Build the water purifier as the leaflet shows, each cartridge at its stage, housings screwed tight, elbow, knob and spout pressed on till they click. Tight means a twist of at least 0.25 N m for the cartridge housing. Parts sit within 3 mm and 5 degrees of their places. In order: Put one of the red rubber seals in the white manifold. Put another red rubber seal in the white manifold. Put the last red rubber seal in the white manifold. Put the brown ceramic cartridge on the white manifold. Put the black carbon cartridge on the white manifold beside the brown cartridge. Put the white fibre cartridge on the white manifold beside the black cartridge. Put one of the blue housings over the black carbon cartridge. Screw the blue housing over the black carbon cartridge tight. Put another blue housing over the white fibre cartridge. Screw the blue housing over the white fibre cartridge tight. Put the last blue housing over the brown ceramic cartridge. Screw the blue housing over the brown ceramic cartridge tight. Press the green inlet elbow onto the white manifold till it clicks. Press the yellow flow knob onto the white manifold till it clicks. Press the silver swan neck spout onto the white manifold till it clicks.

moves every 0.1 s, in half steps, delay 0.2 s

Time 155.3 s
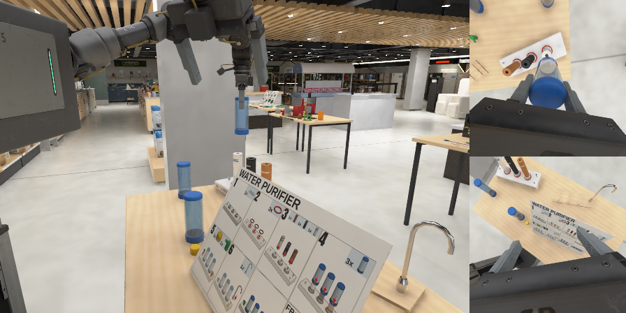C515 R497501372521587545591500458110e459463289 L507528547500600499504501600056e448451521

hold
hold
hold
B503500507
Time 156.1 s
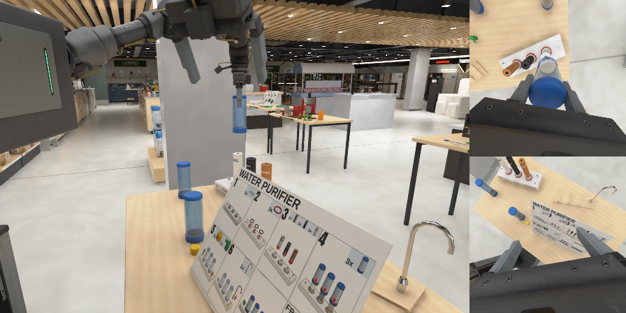C515 R498501374521586546591500460110e463463291 L504527548500600500502500600056e446450523

B509500521
L496492493
R487494481
hold
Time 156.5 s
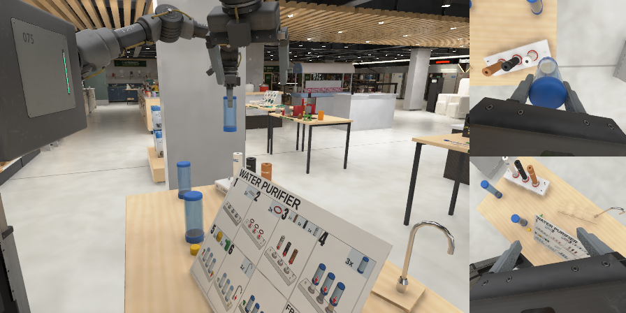C515 R508502392515587547595500470110e481463304 L495529566500600499491501600056e438450532

L501498496
hold
hold
hold
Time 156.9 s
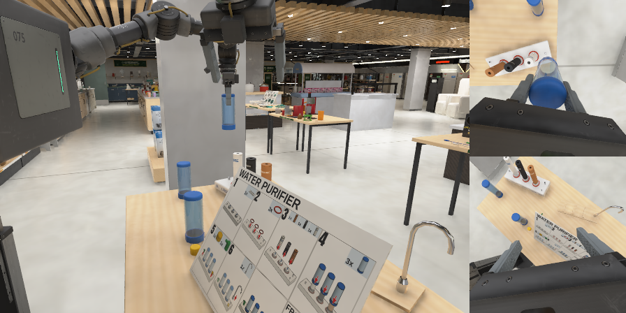C515 R506501388516586548595500470110e480463303 L494526563500600500492500600056e439450532

hold
hold
hold
B499500497
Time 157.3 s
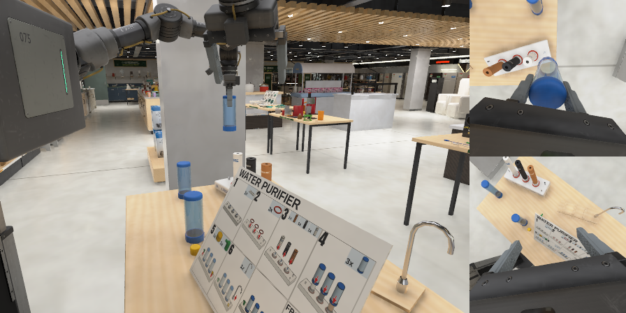C515 R507501390515586548595500470110e480463303 L494528564500600499491501600056e439451532

B493500484
B486500467
R493498493 L496494493 B481501455
L494488486 B483501456
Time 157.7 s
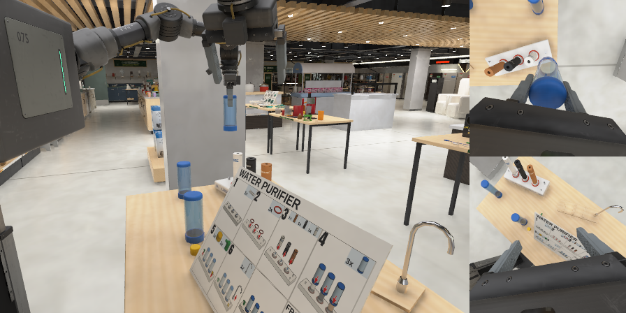C515 R506501388516587548595500468110e478463301 L496528563500600499493501600056e440450531

B488500469
L502500501
R510504513 L506510515
R509502517
